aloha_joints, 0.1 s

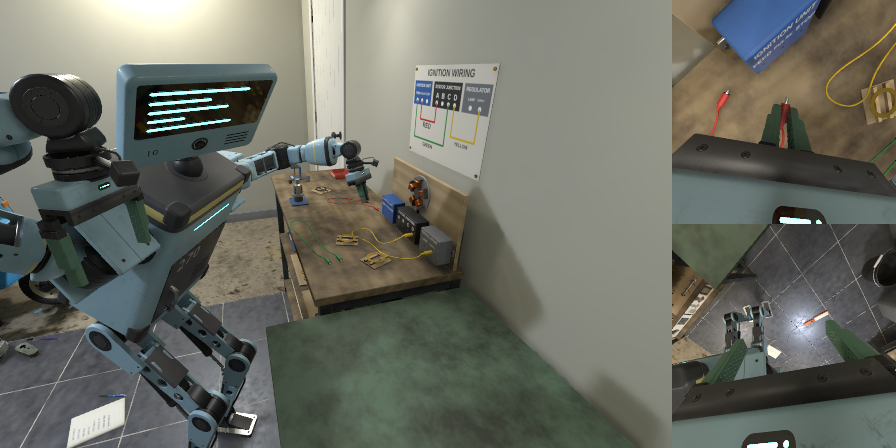R joints 63 135 7 123 -32 101 -152, 240 -359 332, 0 0 -100, 0 -100 0, 110. L joints 114 83 -76 89 96 -79 -20, 512 548 88, 31 -14 -94, -43 -90 -1, 11. Torso joints 361. Base. Camera 647 -702 575, -18 88 -43, 98 20 -1
[1.996, 1.450, -1.326, 1.556, 1.667, -1.382, -0.345, 0.10, 1.095, 2.351, 0.131, 2.148, -0.565, 1.757, -2.650, 1.00, 0.361, 0.000, 0.000, 0.000]

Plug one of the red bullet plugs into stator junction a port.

[1.992, 1.411, -1.323, 1.625, 1.585, -1.365, -0.074, 0.00, 1.096, 2.351, 0.131, 2.148, -0.565, 1.757, -2.650, 1.00, 0.361, 0.000, 0.000, 0.000]
